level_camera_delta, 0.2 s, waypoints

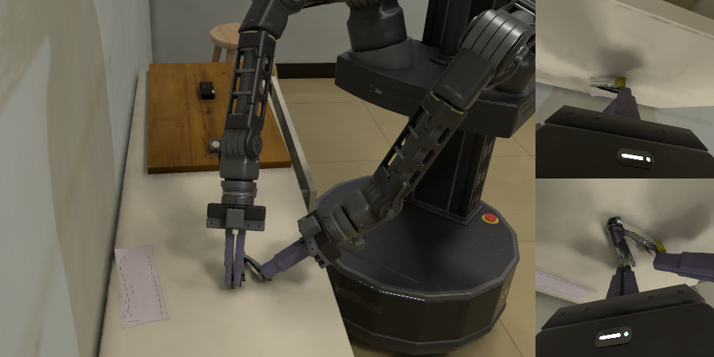R -39 785 925, -3 85 -53, 100 0 -6, 5. L 29 777 942, -80 58 -14, 18 0 -98, 0. Camera 1259, 2 52 86, 100 -4 0

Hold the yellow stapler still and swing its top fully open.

R499501500500500500495 L517503524501501498500
